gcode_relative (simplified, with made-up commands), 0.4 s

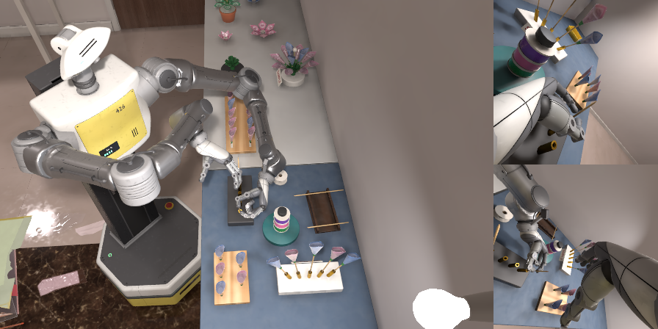R 443 151 278, 27 -36 -89, 86 51 5, 104, tips 9 -10 133, 25 112 135, 7 113 135, -11 113 131. L 487 185 95, -38 -91 -16, -88 31 37, 3, tips 17 -36 122, 19 -65 124, 7 -47 76, -11 -44 67. Base. Camera 1070 -346 1397, -43 43 -79, 73 68 -3

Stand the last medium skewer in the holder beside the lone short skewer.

T2 G91 G1 X3.0 Y14.7 Z1.6 A0.4 B-0.4 C0.0 S4.3
T2 M100 (middle) 0.0 -0.8 2.9
T2 M100 (ring) 0.0 0.2 1.3
